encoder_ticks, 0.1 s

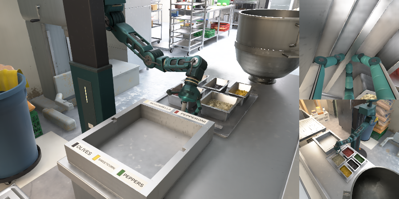R joints 95 56 47 -36 -98 -101, -21 -563 880, 7 0 -100, 100 0 7, 19, tips 0 -22 152, 14 8 150, -14 8 150. Torso joints 618. Base. Camera -872 -986 1446, 70 54 -46, 61 -80 -1
3125,2685,2583,1633,936,893,19,0,-22,152,14,8,150,-14,8,150,618,0,0,2048

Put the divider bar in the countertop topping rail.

3126,2686,2591,1634,929,888,2,0,-11,148,6,3,146,-6,3,146,618,0,0,2048
